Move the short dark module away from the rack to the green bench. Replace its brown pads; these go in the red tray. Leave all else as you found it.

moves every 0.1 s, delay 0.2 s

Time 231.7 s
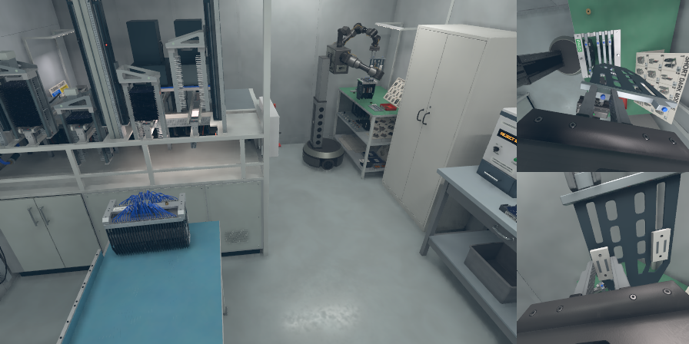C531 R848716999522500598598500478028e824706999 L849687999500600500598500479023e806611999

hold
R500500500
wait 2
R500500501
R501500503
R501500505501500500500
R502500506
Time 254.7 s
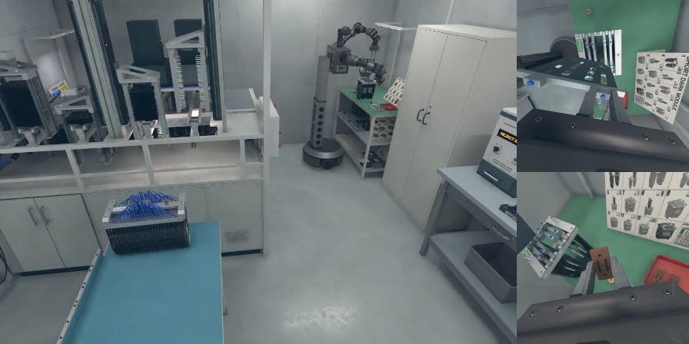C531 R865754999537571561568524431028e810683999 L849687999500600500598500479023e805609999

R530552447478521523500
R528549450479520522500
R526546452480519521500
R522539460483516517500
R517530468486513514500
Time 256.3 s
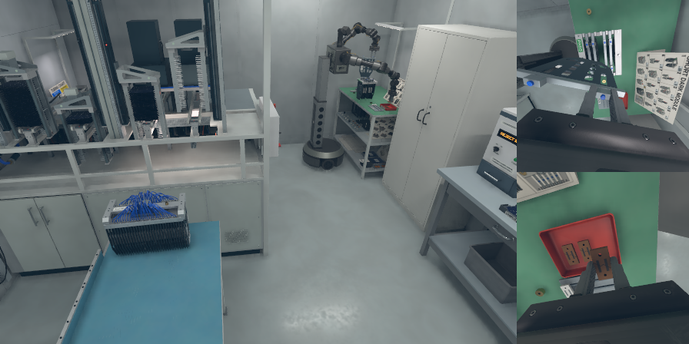C531 R886792999500600500512500401028e835690999 L849687999500600500598500479023e805609999

R499519500
R500525501
R499528501
R500527500
R500524500
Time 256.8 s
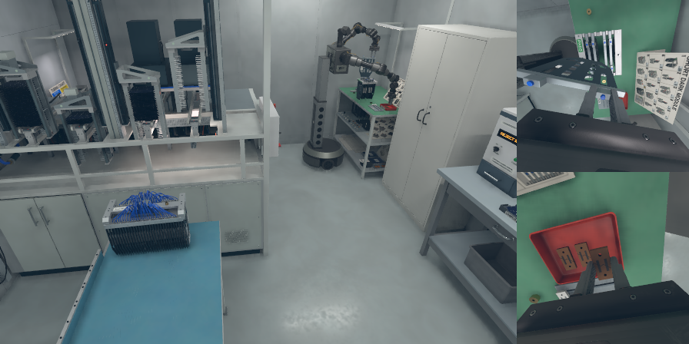C531 R886802999500600500512500401028e835698999 L849687999500600500598500479023e805609999

R500520500
R500518500
R500515500
R499511500
R500507500
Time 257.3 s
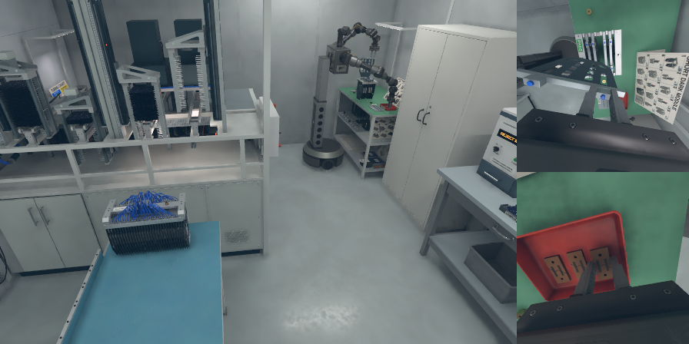C531 R886812999500600500512500401028e834707999 L849687999500600500598500479023e805609999

hold
R500501500
hold
hold
R500499500500500500510
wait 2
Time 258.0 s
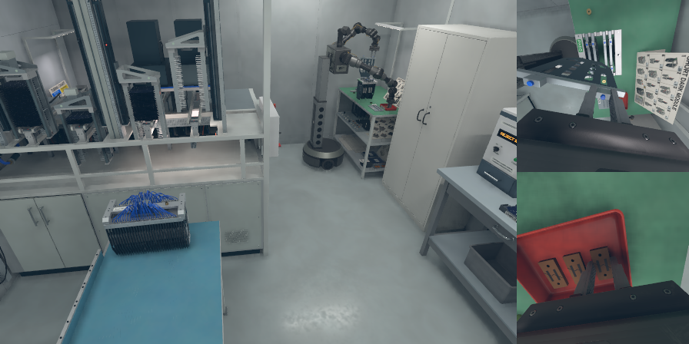C531 R886814999500600500512500401028e834709999 L849687999500600500598500479023e805609999

hold
R500497500
R500492500
R500482500
R499471500
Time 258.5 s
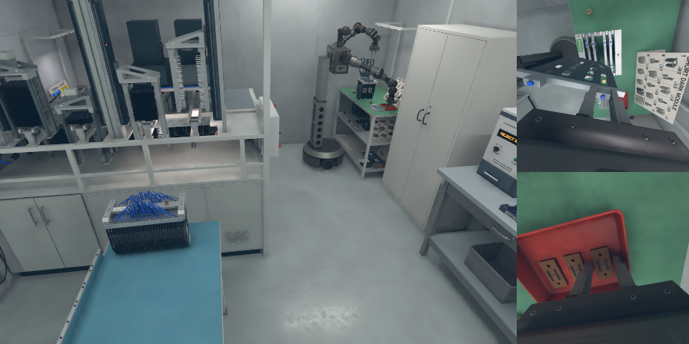C531 R886813999500600500512500401038e834708999 L849687999500600500598500479023e805609999

R494465505
R486466513
R474475523500499500500
R463487534500498500500e496486480 L499499501
R457497541500498501500
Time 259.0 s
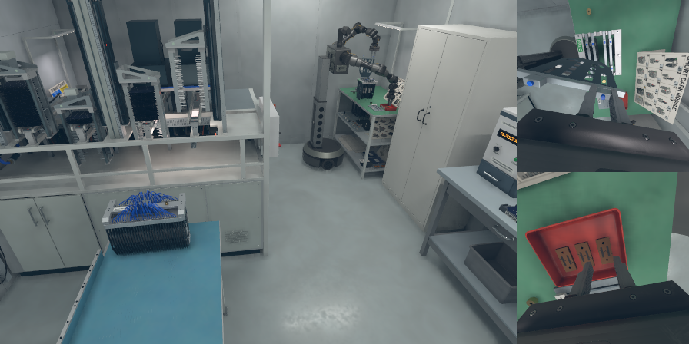C531 R882799999500600500512500401038e834694999 L849687999500600500598500479023e805609999

R455500544501498501500
R457501542501498501500
R461501536500498501500
R469501529500498500500
R477500521
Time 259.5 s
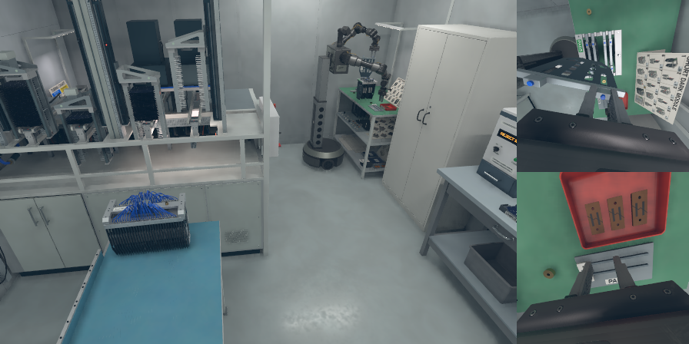C531 R861797999500600500516500401038e833695999 L849687999500600500598500479023e805609999

R485500513
R490500509500499501500
R495500505
R498500502
hold
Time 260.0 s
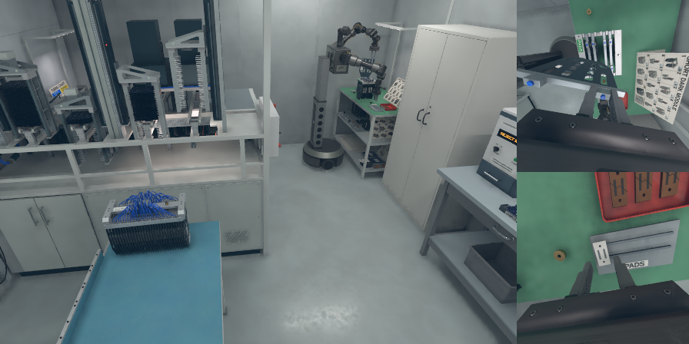C531 R852797999500600500518500402038e834696999 L849687999500600500598500479023e805609999

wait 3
R500505500
R500511500
R499519500
R500525499
R500525499
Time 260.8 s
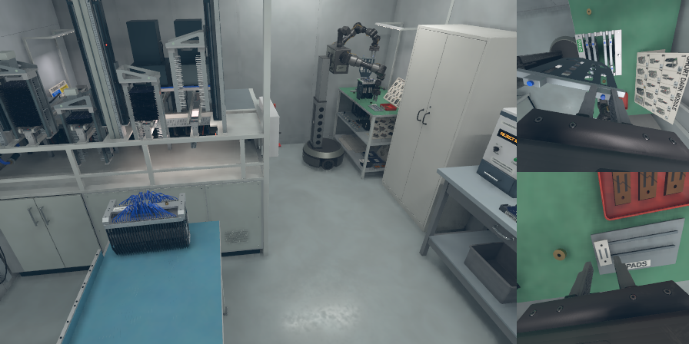C531 R852800999500600500518500402038e834699999 L849687999500600500598500479023e805609999

R500520500
R500513500
R500508500
hold
hold
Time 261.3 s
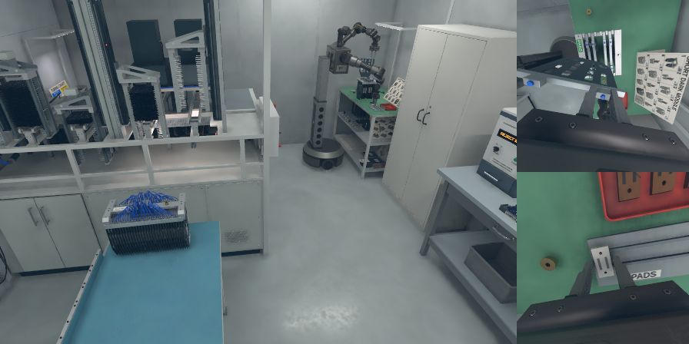C531 R852811999500600500518500402038e832705999 L849687999500600500598500479023e805609999

hold
R500500500500500500462
hold
hold
R499500500
hold
